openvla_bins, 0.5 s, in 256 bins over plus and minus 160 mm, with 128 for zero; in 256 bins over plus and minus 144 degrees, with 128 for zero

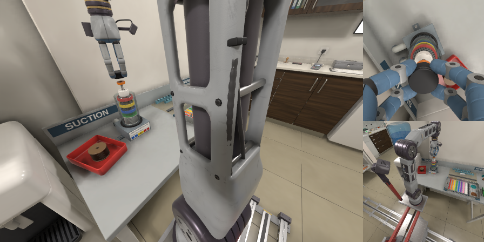R -221 -168 421, 0 82 58, 46 51 -73, 16, tips 19 -16 145, 18 16 145, -18 16 145, -18 -16 145. Base. Camera 358, 0 -82 -57

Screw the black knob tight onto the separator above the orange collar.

128 143 138 128 128 128 2 128 128 128 129 128 128 129 127 128 129 128 128 128 128 128
